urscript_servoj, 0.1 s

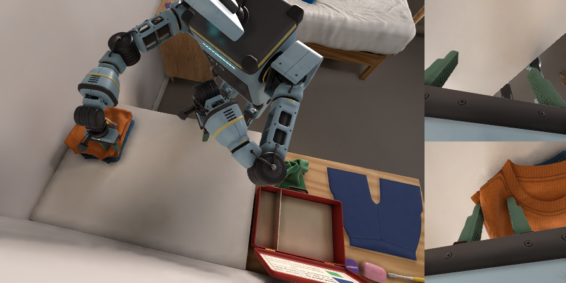R joints 108 11 -87 51 84 -81 5, 661 -101 85, 7 7 -100, 57 -82 -1, 38. L joints 105 33 -76 135 85 -101 74, 341 104 160, 8 -3 -100, -43 -90 -1, 110. Torso joints 418. Base. Camera 632 430 915, -33 -29 -90, -73 68 5
servoj([1.8915, 0.1940, -1.5123, 0.8843, 1.4601, -1.4208, 0.0839]) # right
rq_move(168) # right
servoj([1.8339, 0.5830, -1.3274, 2.3569, 1.4806, -1.7618, 1.2885]) # left
rq_move(0) # left
set_torso([0.418])
set_base([0.000, 0.000, 0.0000])

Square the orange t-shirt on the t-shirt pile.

servoj([1.8915, 0.1924, -1.5124, 0.8851, 1.4586, -1.4209, 0.0951]) # right
rq_move(195) # right
